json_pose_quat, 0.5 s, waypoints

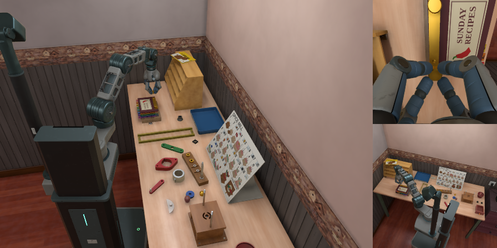R 656 -259 144, 0 -1 -100, 55 84 0, 19, tips 0 -19 157, 20 0 157, 0 19 157, -18 0 156. Base. Camera -1056 -432 1184, 79 -2 -61, -2 -100 1
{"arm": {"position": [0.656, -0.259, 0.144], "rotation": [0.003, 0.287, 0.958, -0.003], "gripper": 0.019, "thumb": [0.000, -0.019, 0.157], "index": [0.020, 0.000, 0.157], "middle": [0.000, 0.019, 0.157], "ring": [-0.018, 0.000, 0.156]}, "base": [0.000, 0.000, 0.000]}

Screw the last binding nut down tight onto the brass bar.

{"arm": {"position": [0.656, -0.260, 0.118], "gripper": 0.004, "thumb": [0.000, -0.015, 0.156], "index": [0.012, 0.000, 0.154], "middle": [0.000, 0.013, 0.154], "ring": [-0.010, 0.000, 0.153]}}
